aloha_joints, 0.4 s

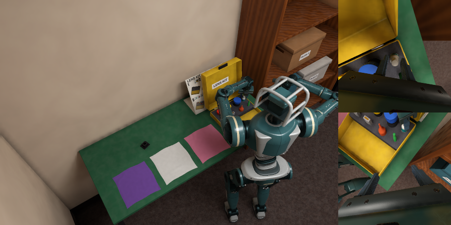R joints 79 62 -79 112 97 -70 -27, 445 -194 176, 12 42 -90, 96 -27 0, 90. L joints 87 1 -104 58 87 -70 48, 571 -28 82, 18 -3 -98, -20 -98 -1, 33. Torso joints 439. Base. Camera -903 611 1764, 64 -2 -77, -11 -99 -7
[1.523, 0.012, -1.818, 1.017, 1.518, -1.214, 0.837, 0.30, 1.380, 1.090, -1.377, 1.958, 1.694, -1.216, -0.469, 0.82, 0.439, 0.000, 0.000, 0.000]

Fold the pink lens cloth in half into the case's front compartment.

[1.529, 0.013, -1.814, 1.022, 1.521, -1.221, 0.838, 0.30, 1.381, 1.090, -1.377, 1.958, 1.694, -1.218, -0.469, 0.82, 0.439, 0.000, 0.000, 0.000]
